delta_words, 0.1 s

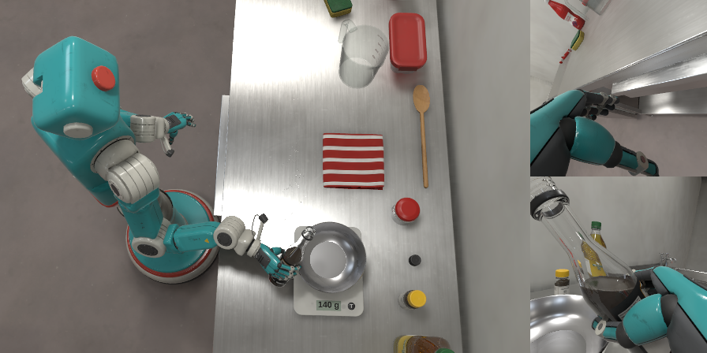R 58 1130 149, 88 47 0, 24 -45 -86, 28, tips 10 10 81, 14 48 82, 3 47 83, -8 49 80, -18 54 72. L -231 1215 499, 0 100 0, -73 0 -68, 63, tips 10 8 81, 14 -69 82, 3 -70 83, -8 -70 80, -19 -69 68. Camera 2162, -1 95 30, 100 1 0

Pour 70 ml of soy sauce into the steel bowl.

R left 1 down 10 near 41 tipnear 5 cw 8 tipleft 1 close 15t501521495i500489498m500492497r500495499l500499500 L right 0 tipaway 0
